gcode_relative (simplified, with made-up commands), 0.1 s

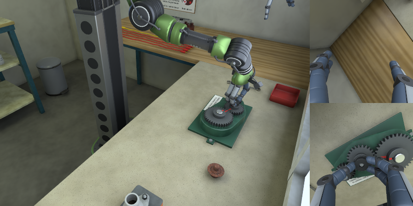R 602 -210 98, -2 -1 -100, -60 -80 2, 22, tips 0 -21 144, 12 19 146, -12 17 145. L 747 412 313, 39 12 -91, -76 -52 -39, 126, tips 0 75 145, 12 -74 147, -12 -74 147. Base. Camera 533 -1004 629, -26 76 -60, 94 33 0

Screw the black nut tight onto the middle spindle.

T1 G91 G1 X0.0 Y0.0 Z0.0 A0.0 B0.1 C-9.5 S7.0
T1 M100 (thumb) 0.0 1.6 -0.9
T1 M100 (index) 0.0 -1.4 -0.3
